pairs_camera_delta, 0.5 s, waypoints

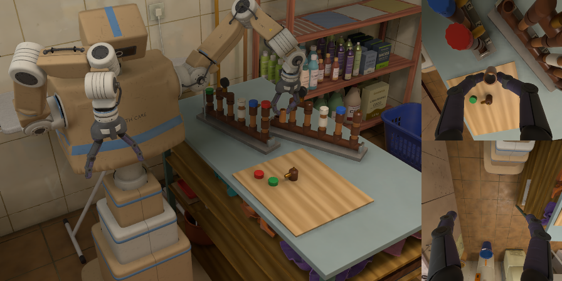R -257 66 1246, 3 84 53, 87 -29 40, 126, tips 0 -74 146, 0 74 147. L 272 -109 1727, -4 76 65, 97 -14 22, 16, tips 0 15 144, 0 -18 146. Base. Camera 1826, -4 -85 -53

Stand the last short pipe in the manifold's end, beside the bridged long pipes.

R: position x=+0 y=+0 z=+0 | L: position x=+8 y=-92 z=+110 rotation rx=+0.6 ry=-8.1 rz=-4.9 grip=-15 thumb thumb_x=+0 thumb_y=-39 thumb_z=-28 index index_x=+0 index_y=+54 index_z=-46 | base forward=+0 left=+0 turn_left=+0.0
